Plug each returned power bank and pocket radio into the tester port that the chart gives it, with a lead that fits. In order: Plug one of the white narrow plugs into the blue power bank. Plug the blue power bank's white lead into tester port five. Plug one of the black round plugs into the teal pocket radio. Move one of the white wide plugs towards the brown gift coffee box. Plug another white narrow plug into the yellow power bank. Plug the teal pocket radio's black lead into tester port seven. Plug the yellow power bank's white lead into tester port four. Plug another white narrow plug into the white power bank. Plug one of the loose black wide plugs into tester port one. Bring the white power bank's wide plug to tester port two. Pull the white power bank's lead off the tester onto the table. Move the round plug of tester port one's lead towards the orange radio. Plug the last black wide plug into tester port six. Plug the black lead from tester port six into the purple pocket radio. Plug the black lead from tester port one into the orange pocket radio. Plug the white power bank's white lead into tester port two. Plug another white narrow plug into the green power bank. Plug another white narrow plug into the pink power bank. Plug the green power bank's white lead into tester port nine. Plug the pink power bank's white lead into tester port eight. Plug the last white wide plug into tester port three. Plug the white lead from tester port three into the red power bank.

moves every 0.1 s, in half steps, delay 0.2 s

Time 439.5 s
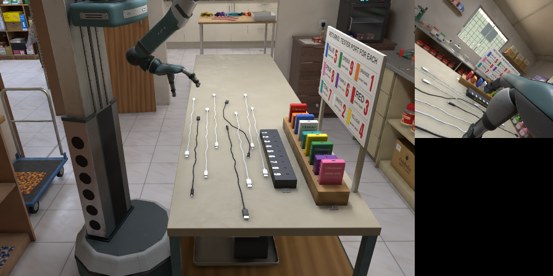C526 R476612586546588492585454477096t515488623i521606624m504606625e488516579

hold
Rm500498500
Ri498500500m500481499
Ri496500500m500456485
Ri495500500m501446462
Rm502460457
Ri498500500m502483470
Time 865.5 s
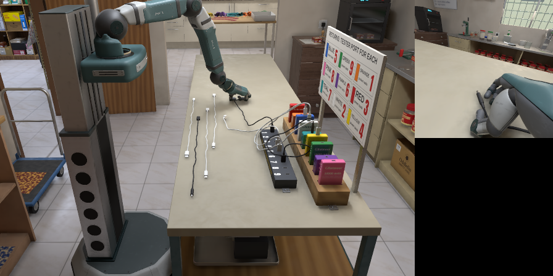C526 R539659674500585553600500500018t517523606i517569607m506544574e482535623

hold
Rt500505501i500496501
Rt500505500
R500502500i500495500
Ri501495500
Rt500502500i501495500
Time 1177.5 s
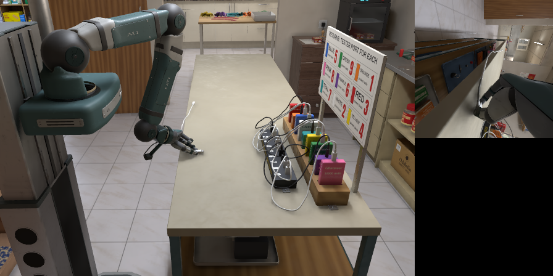C526 R488652534575566499503499600003t516534624i516559626m506545564e471527525

R552454512524536529500t501508497i500492497
R555460513525536527500
R554464511527536526500t501508498
R554464511527536526500
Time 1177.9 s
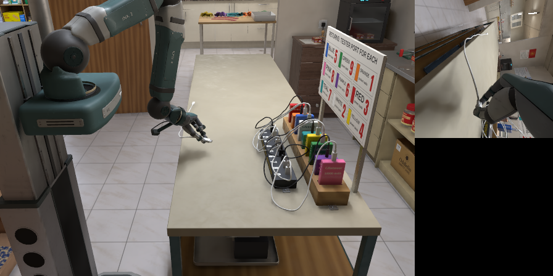C526 R498641536557582494529488595004t517533624i516559626m506545563e470510516

R556466509527536526500
R555468507529538524500
R557472504528538522500
R559474504528536522500
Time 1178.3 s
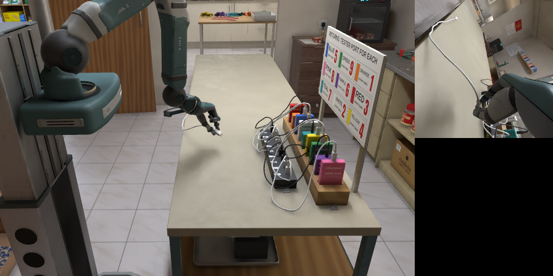C526 R509634538538592498557478579004t517533624i516559626m506545563e470502509

R560474501528538522500
R561476497528538522500
R563480495528538522500
R565480494530538519500
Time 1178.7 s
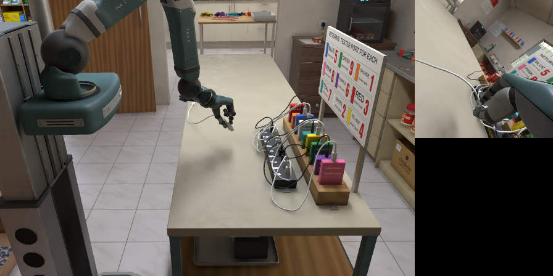C526 R521628540523597510580475555004t517533624i516559626m506545563e471498504

R565482494529538517500
R564484492530538519500
R568486491529536517500
R570488493527534516500
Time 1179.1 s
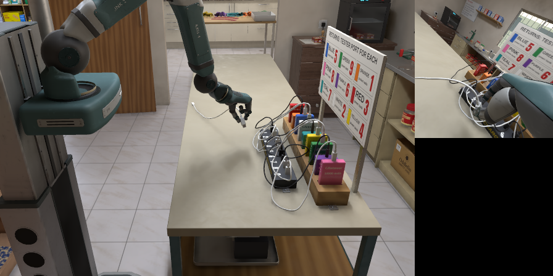C526 R534624540513596526595480525004t517533625i516559626m506545563e473499500

R564494492521528511500t500510497i501491498
R556498494516522508500
R552500495512518507500i501492498
R546502493510514506500t501509497
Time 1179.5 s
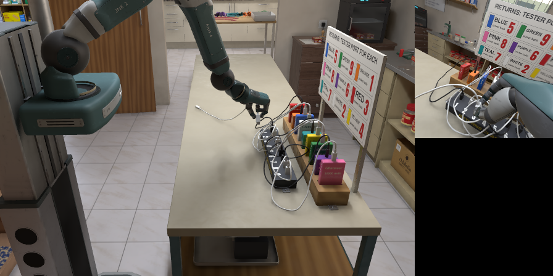C526 R548622539511591541599488499004t516533624i516559626m506545563e477502498

R528502495507508502500
Ri501491497
R501500498
hold
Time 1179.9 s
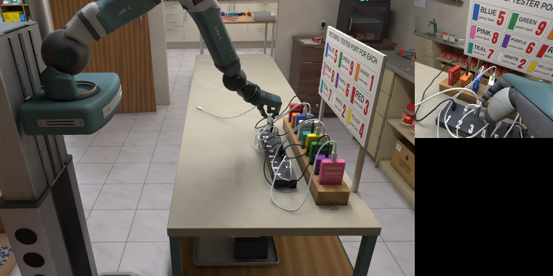C526 R556623539511588545599493489004t516533624i515560626m506545563e479504497

R500500498500500500500
hold
hold
hold
R500500498
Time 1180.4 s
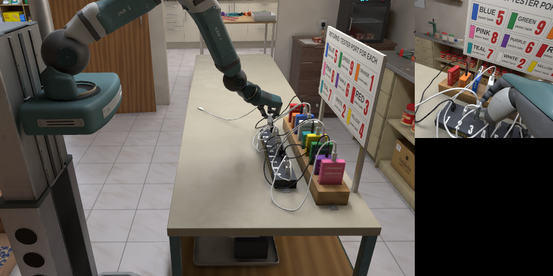C526 R556623539512588545599492489004t516533624i516559626m506545563e479504497

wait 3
R497514503495494495500
R493530506492488492500
R494536508489486490500
R493536506489486490500
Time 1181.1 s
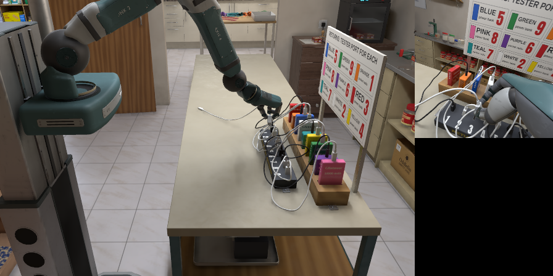C526 R555625539512589543599490492004t516533624i516559626m506545563e480507498

R497532505492490492500
R501530504496494493500
R505528505
R509526504
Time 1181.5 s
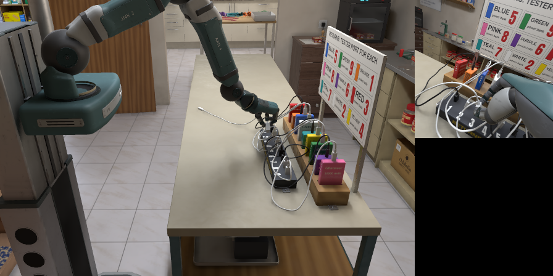C526 R554632540515591538599483502004t516533624i516559626m506545563e482513500

R515520502t500508498i502490497
R519512501
R521508503
R521506503500502500500
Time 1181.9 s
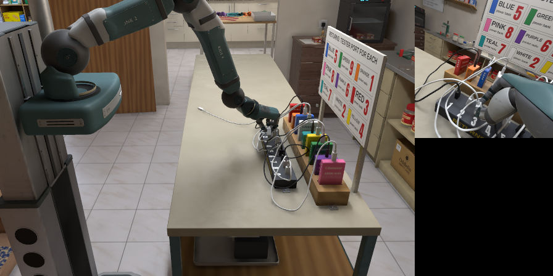C526 R557637541515591538598482502004t516533624i516559626m506545563e484518500

R515504500
hold
hold
hold
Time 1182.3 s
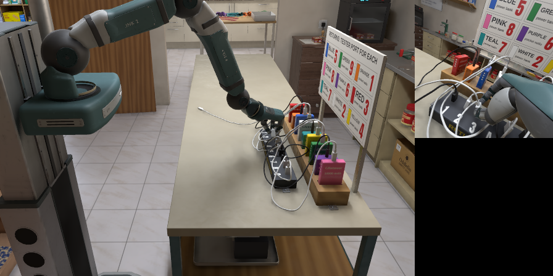C526 R561638541516591538598483502004t515533624i516559626m506545563e485520500

hold
hold
R502500501
hold
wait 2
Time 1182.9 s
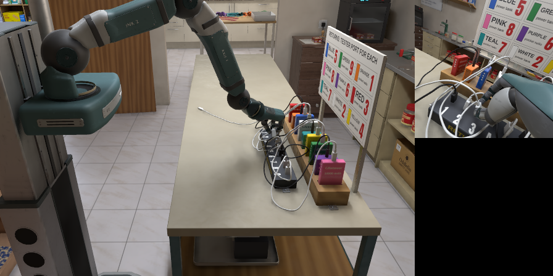C526 R561638541516591538598482502004t515533624i516559626m506545563e485520500

R509504502504506507500
R516508504509512512500
R513512503507510511500
R506512499
